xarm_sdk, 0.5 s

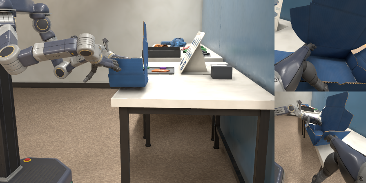R 533 -249 878, -26 43 -86, 57 79 22, 96, tips 15 -36 107, 21 128 108, 4 130 108, -13 130 106, -30 124 85. L 605 67 856, 31 -76 -57, -94 -32 -8, 96, tips 15 36 107, 21 -129 107, 4 -130 109, -14 -131 104, -31 -127 80. Base. Camera 853 -1531 1090, -12 97 -21, 99 12 -1
right.set_servo_cartesian([532.7, -249.5, 877.8, 165.6, -27.0, 150.7])
right.set_gripper_position(850)
right.move_thumb(15.0, -35.5, 106.7)
right.move_index(21.0, 127.9, 107.7)
right.move_middle(3.7, 129.7, 108.3)
right.move_ring(-12.7, 129.6, 105.8)
right.move_little(-30.4, 124.0, 84.8)
left.set_servo_cartesian([605.4, 66.9, 855.8, -172.2, -54.5, -77.6])
left.set_gripper_position(850)
left.move_thumb(15.0, 36.1, 106.8)
left.move_index(21.1, -129.4, 107.1)
left.move_middle(3.8, -129.9, 108.6)
left.move_ring(-13.6, -130.9, 104.1)
left.move_little(-31.4, -127.1, 80.4)
base.move(0.0, 0.0, 0.0)

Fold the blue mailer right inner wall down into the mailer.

right.set_servo_cartesian([561.8, -204.2, 894.5, 164.6, -10.5, 164.4])
right.set_gripper_position(836)
right.move_thumb(16.3, 6.6, 125.8)
right.move_index(20.3, 106.5, 118.6)
right.move_middle(3.6, 116.6, 114.6)
right.move_ring(-12.6, 123.5, 110.9)
right.move_little(-28.7, 119.1, 90.3)
left.set_servo_cartesian([606.0, 66.8, 853.3, -173.0, -54.6, -77.0])
left.move_thumb(14.8, 36.0, 106.6)
left.move_index(21.0, -128.8, 107.8)
left.move_middle(3.7, -130.0, 108.5)
left.move_ring(-15.1, -130.3, 104.6)
left.move_little(-31.3, -128.7, 76.8)
